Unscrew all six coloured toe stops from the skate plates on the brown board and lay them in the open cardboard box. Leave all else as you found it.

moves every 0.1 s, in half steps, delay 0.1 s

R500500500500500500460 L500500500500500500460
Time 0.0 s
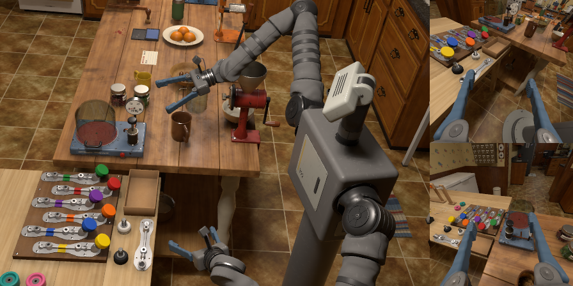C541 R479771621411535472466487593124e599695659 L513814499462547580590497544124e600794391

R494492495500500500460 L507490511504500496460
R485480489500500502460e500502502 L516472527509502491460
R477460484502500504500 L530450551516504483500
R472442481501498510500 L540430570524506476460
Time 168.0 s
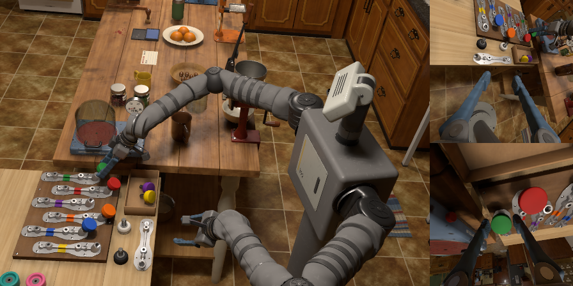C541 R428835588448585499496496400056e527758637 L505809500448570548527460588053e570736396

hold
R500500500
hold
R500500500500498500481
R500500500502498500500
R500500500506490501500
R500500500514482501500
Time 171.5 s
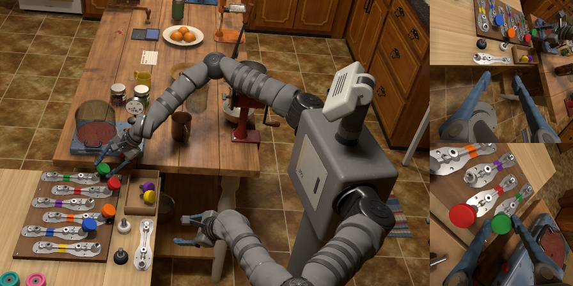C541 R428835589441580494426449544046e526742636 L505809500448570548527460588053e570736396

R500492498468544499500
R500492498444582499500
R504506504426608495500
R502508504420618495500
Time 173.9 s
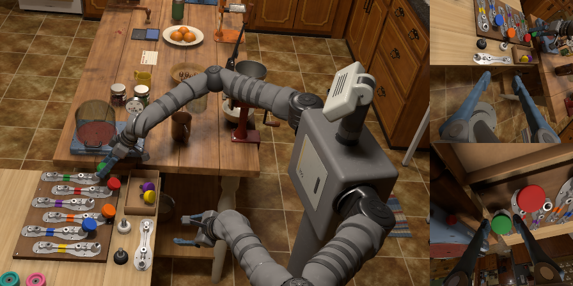C541 R428835589448585499493494400056e527757637 L505809500448570548527460588053e570736396

hold
hold
R500500500502498500481
R500500500504494500500
R500500500510486501500
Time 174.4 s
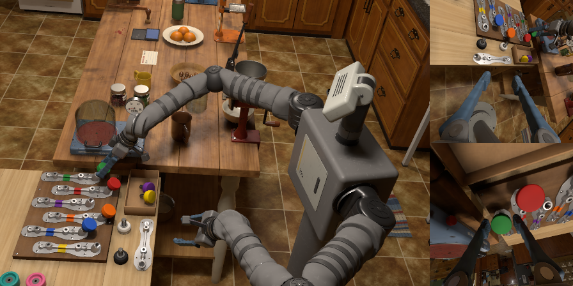C541 R428835589448586499492494400056e527757637 L505809500448570548527460588053e570736396

R500498500518472502500
R500498500540442502500
R500498500560414501500
R500498500574394501500e493486491
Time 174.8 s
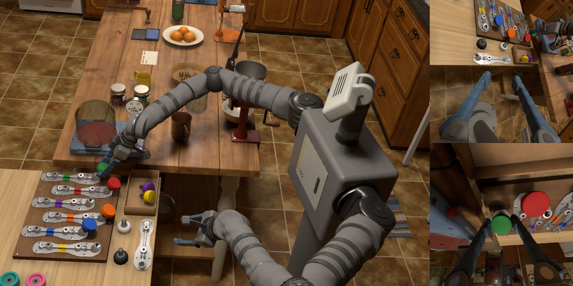C541 R428835588448585501514509401046e526757637 L505809500448570548527460588053e570736396

R500498502580386501500e495484493
R500498502582382501500e496484496
R500498502582382501500
R500496502582382501500
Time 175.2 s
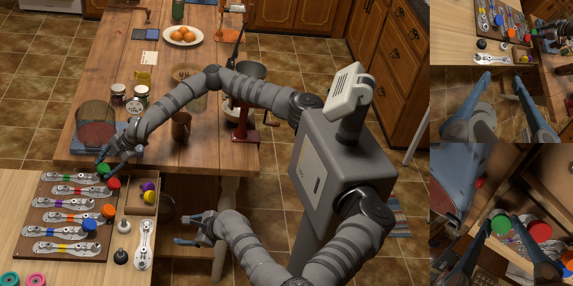C541 R428835588446584504568547444046e525754636 L505809500448570548527460588053e570736396

R500496502582382501500
R500496502584382501500
R500494502584382501500e502480504
R500494502582384501500
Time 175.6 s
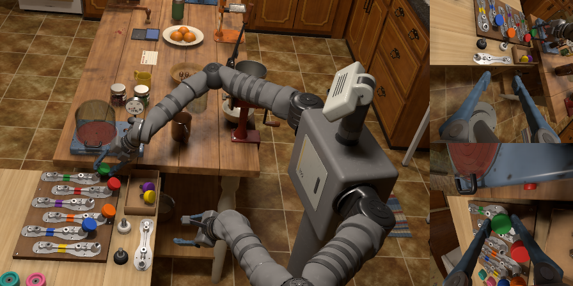C541 R428835588442581505579556525046e526753636 L505809500448570548527460588053e570736396

R500492500582384501500
R500492500582382501500
R500492500582382503500
R500492500582382503500e504472504
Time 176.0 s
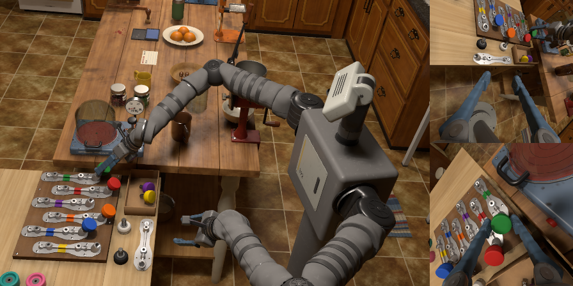C541 R428835588439579502538527589046e526750637 L505809500448570548527460588053e570736396

R500490498582382503500
R500490498582382503500
R500490498582382503500
R502490498582382503500
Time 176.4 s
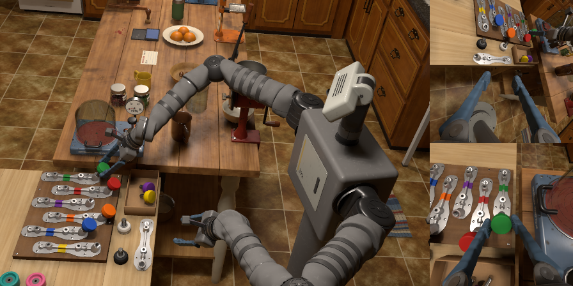C541 R428835589438579497471481594046e526746637 L505809500448570548527460588053e570736396

R502492498578388503500
R502492498556420501500
R502492498530456501500
hold
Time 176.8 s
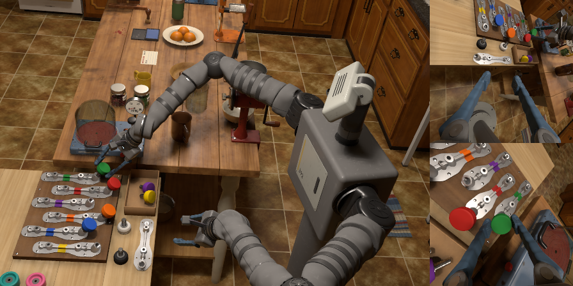C541 R428834589441580494428450549046e526741636 L505809500448570548527460588053e570736396

hold
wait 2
R502492498498502500510
R502492498492512501500e505508508
R500492498470544499500e507522513
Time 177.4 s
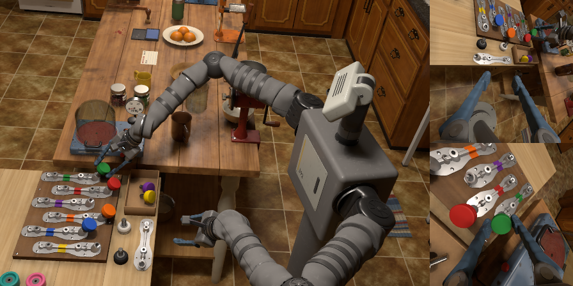C541 R428834589441580494426449545046e526741636 L505809500448570548527460588053e570736396

R500492498446580499500e507528513
R500494500426608497500e505528508
R503508506418620495500
R502506504416622495500
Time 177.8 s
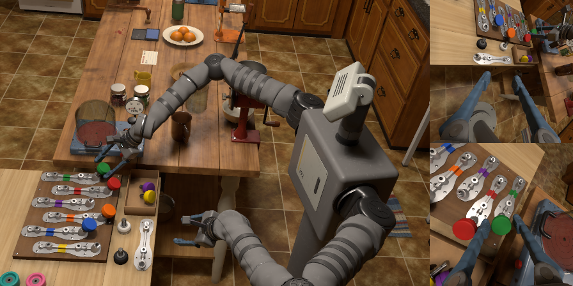C541 R428833588439579496450466579056e526744637 L505809500448570548527460588053e570736396

R502506502416622495500
R500504500416620497500
R498504502416620497500e498518498
R500502502416620499500e498516498
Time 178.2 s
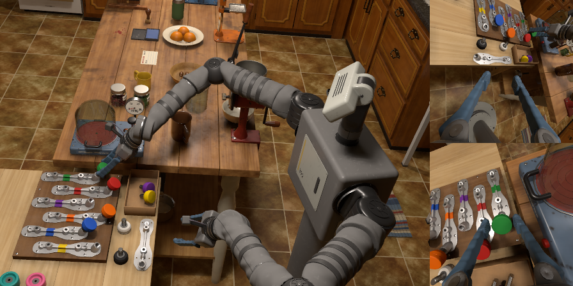C541 R428834588440580500516513598056e527749638 L505809500448570548527460588053e570736396

R498502500416620499500e498514498
R500502500416622499500e500516498
R500502500416622499500e500516498
R500502500416622499500e500516500
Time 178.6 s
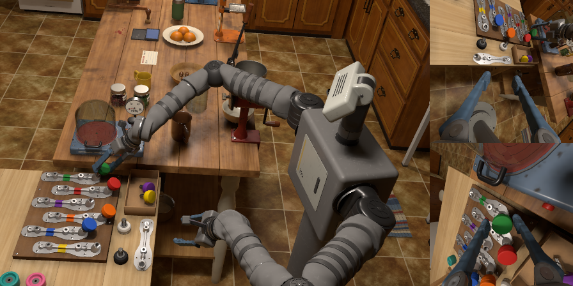C541 R428834589442581502572551548056e526752637 L505809500448570548527460588053e570736396

R500500500416622499500e500514500
R500500500416622499500e500514498
R500500500418622499500e500512498
R502502500418622497500e500512498
